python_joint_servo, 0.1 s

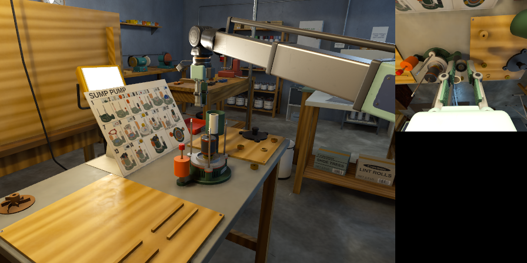R joints 22 100 205 205 0 -100 -22, 845 -324 205, 0 -1 -100, 1 -100 1, 25. Torso joints 666. Base. Camera 372 487 406, 49 -81 -32, -86 -52 2
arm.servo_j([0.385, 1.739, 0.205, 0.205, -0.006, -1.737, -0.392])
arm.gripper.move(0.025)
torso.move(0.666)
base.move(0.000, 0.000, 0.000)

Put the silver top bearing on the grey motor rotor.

arm.servo_j([0.347, 1.756, 0.177, 0.176, 0.003, -1.753, -0.361])
arm.gripper.move(0.001)
